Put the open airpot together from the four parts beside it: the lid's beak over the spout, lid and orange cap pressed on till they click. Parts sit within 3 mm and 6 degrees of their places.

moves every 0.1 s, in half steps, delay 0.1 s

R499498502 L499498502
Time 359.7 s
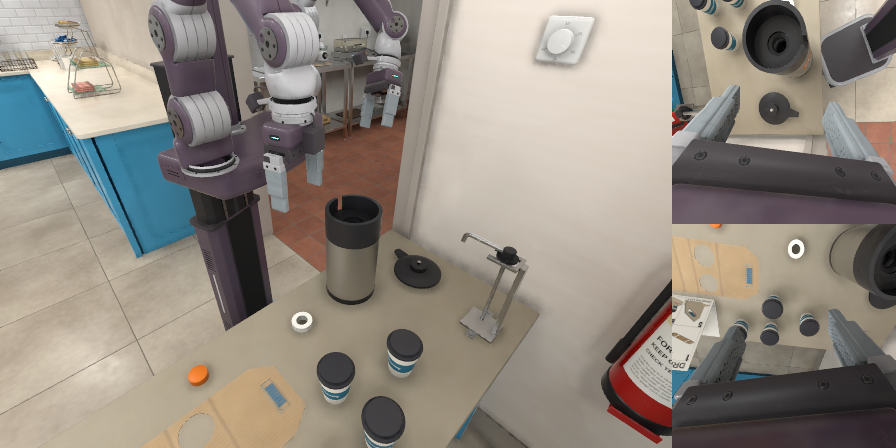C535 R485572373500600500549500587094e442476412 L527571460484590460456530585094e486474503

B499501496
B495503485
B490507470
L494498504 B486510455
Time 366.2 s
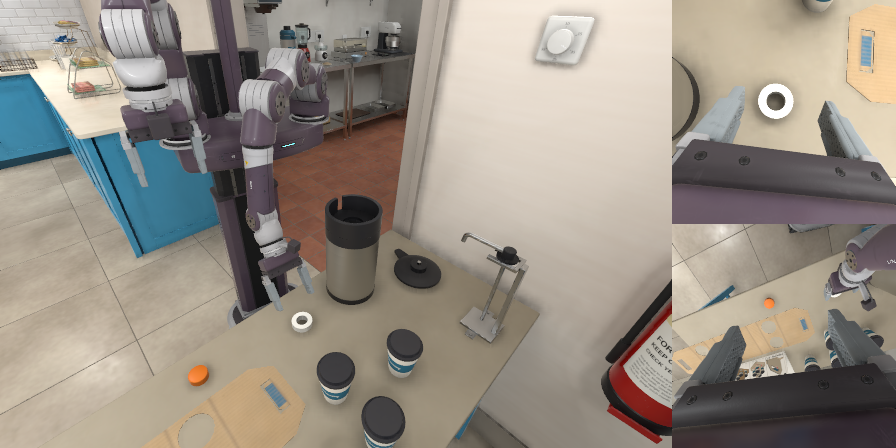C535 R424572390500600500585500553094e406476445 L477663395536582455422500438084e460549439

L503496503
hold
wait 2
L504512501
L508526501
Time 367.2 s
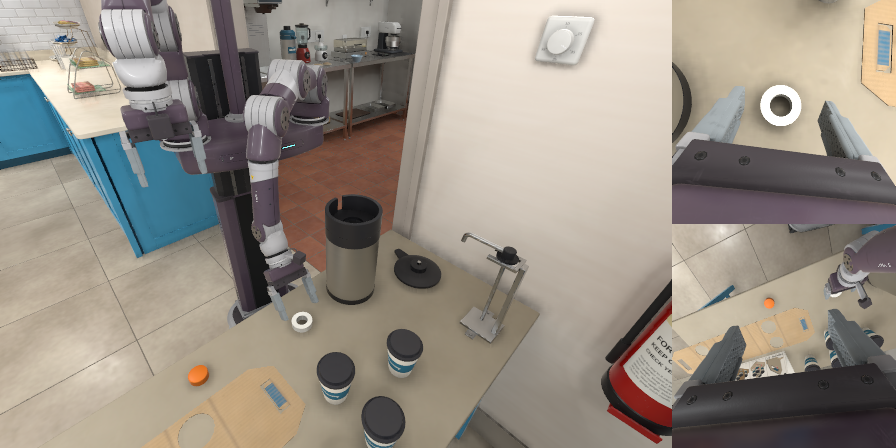C535 R425572390500600500585500553094e406477445 L480674393536582455422500438084e463560437

L509538495
L505526498
L502512501
hold
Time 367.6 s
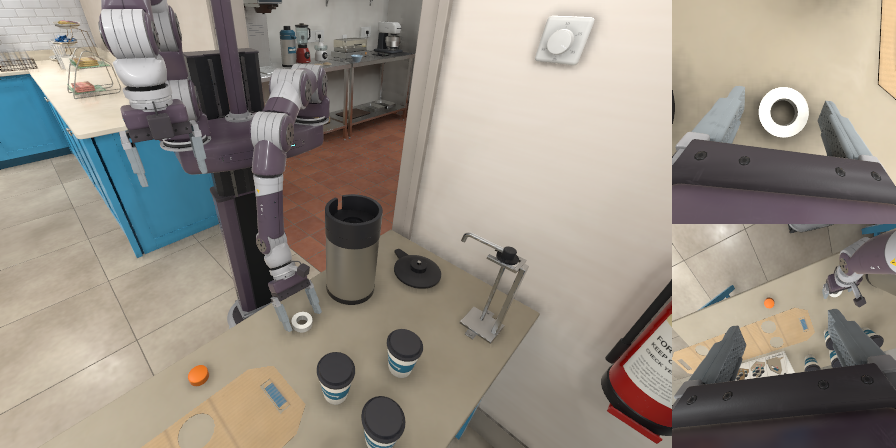C535 R424572390500600500585500553094e406477445 L481681392536582455422500438084e464566438

hold
L499498502
L499498502500500500460
L499498502500500500460
L501498503500500500460
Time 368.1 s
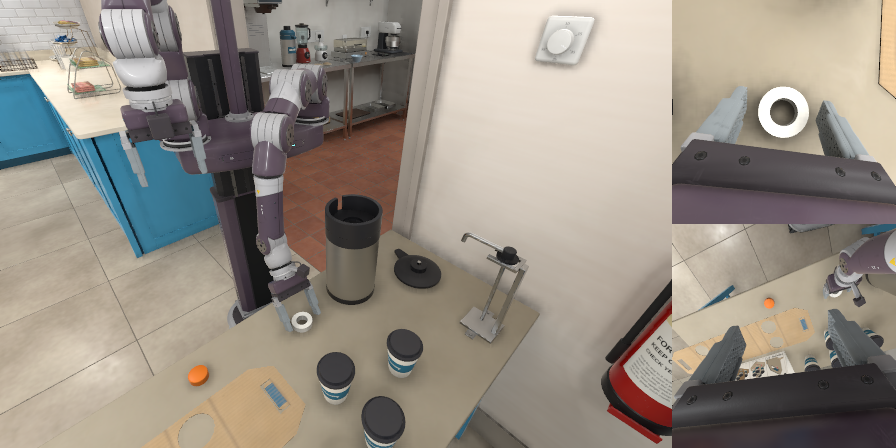C535 R424572390500600500585500553094e406477445 L481681392535582455422500438064e464566438

L501498503498500499490
L501496503498500499490
L499482502500500500490
L499462502
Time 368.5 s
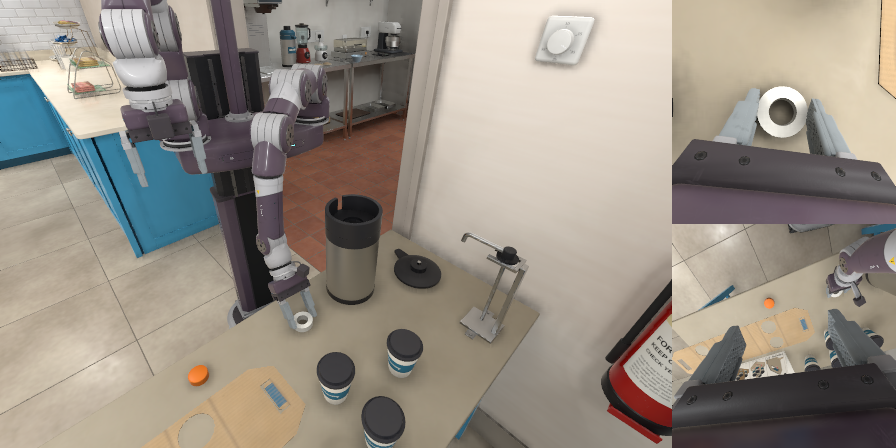C535 R424572390500600500585500553094e406477445 L481680392536582455422500438054e464565438

L501438503
L501418503500498500500
L503396503500496500500
L503380508500496500500
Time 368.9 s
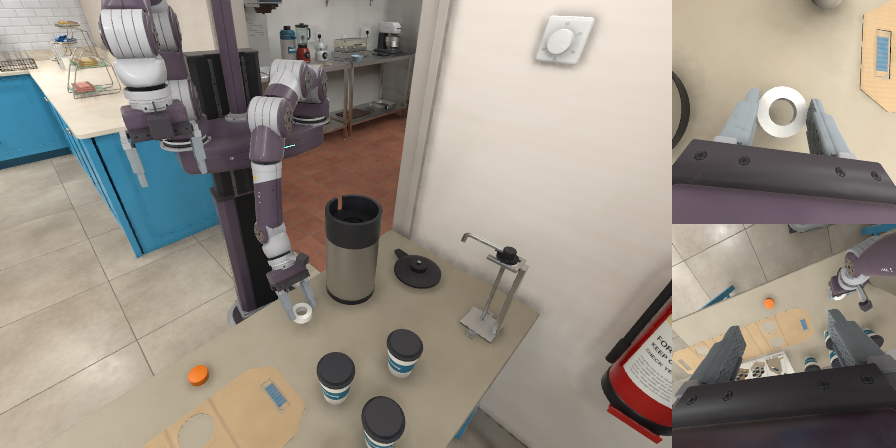C535 R424572390500600500585500553094e406477445 L481669392535582455422499438053e464555437

L505370509500494500500
L508368512501494498500
L513368516503494499500
L518368520503494499500
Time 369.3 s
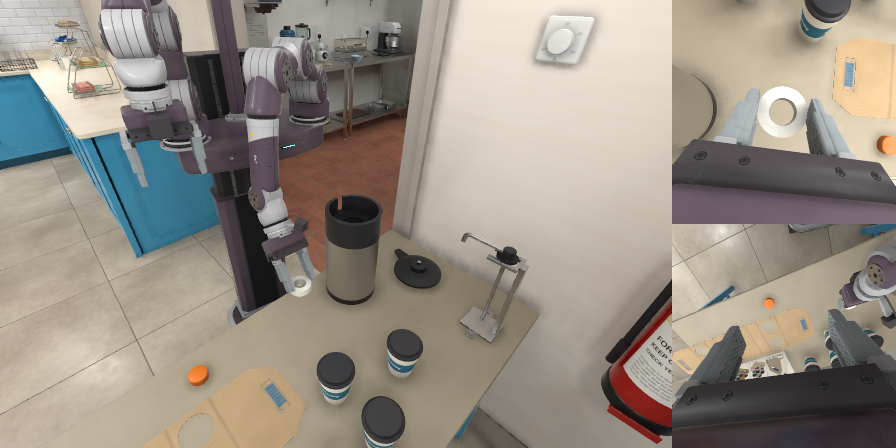C535 R424572390500600501585500553094e406477445 L482640394537582455424499435053e465524443

L525370525e520386547
Re503490493 L532374532501494498500e524390553
L545382544501494498500
L557396557501494498500
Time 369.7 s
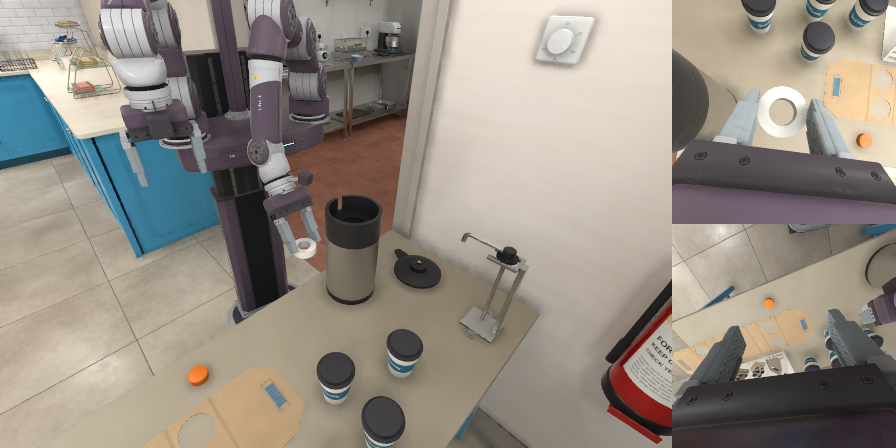C535 R425572390500600501585500553094e406475444 L487614398538582457426499433053e470501455

L571412569500494500500
L582434580502494501500
L591462586503494499500
L588490587501494498500
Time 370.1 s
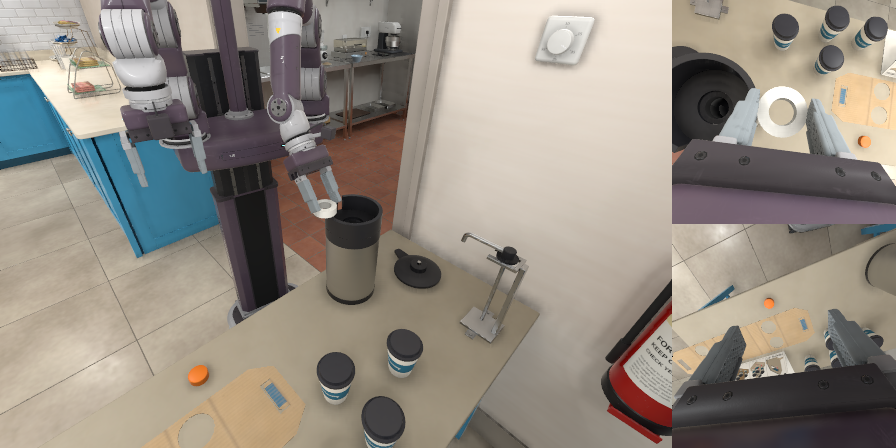C535 R424572390500600501585500553094e406475444 L499599410538582457427498431053e478489467

L574518575501494498500
L552536558
L531540536501496498500
L516534519
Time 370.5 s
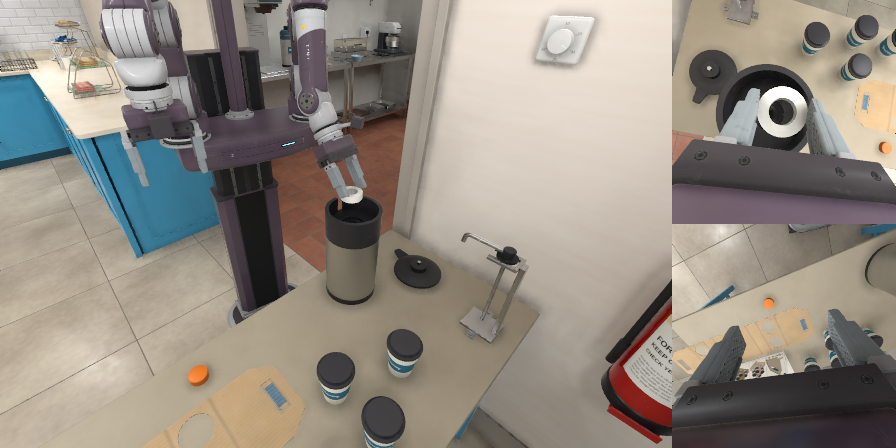C535 R425572390500600500585500553094e406475444 L513601425540582459430499429053e486488474

L505518509
L502506505
hold
hold
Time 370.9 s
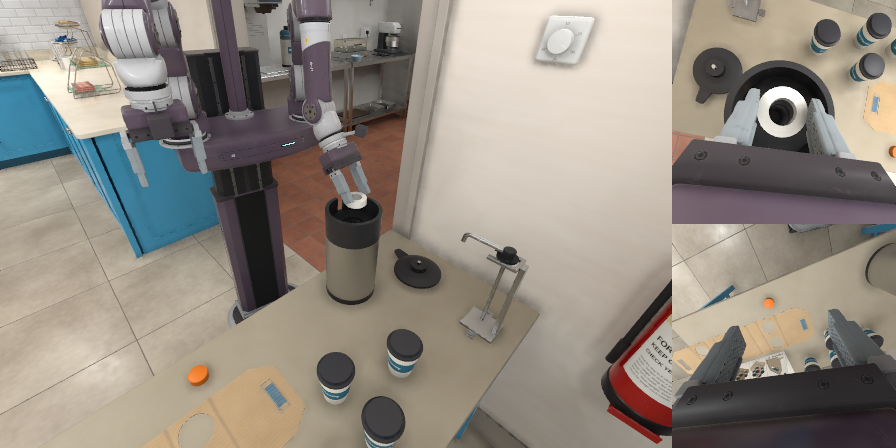C535 R425572390500600500585500553094e406475444 L516605428541582460430500428053e488492472

L495508502
Re500502500 L490520503e499514476
L493534501
L496542500
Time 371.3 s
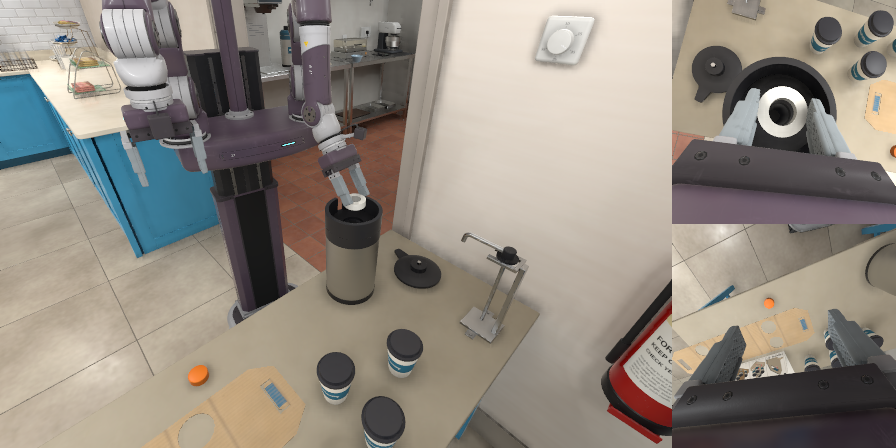C535 R425572390500600500585500553094e406476445 L515608428541582460431500428053e488495468

L497542501
L499538504
L499530504
L499522504
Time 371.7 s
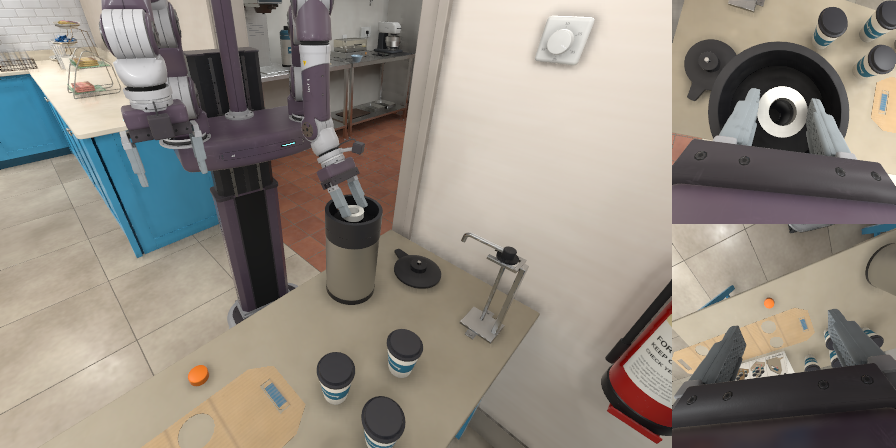C535 R425572390500600500585500553094e406476445 L514617428541582460431500428053e488502462

L499510504
hold
hold
L501498503
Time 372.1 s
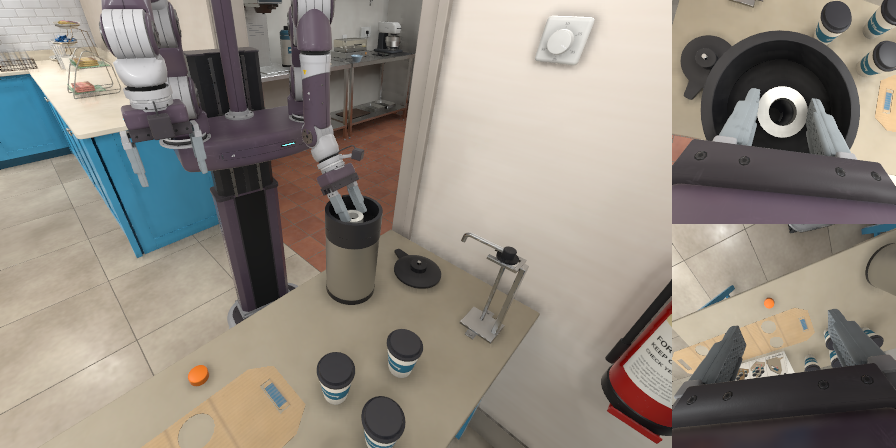C535 R425572390500600500585500553094e406476445 L514619428541582460431500428053e488503461

L502502501
L503508499
L502510501
L499510502
L499510502
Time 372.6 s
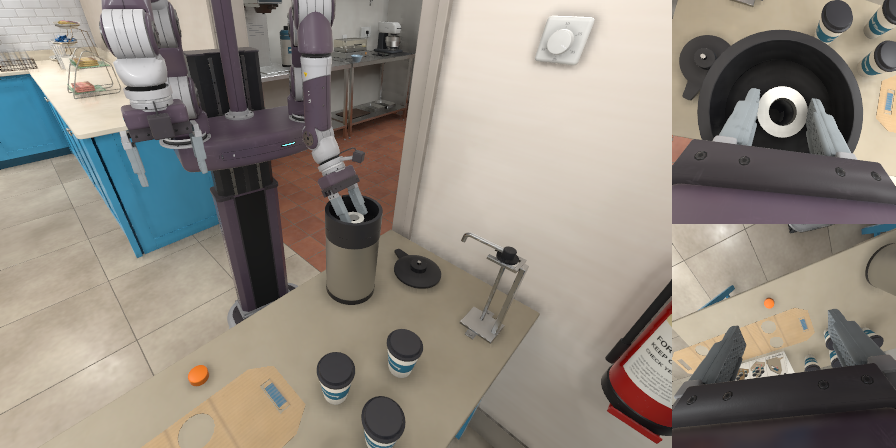C535 R425572390500600500585500553094e406476445 L515621428541582460431500428053e489505460

L499510502
L499508502
L499498502
hold
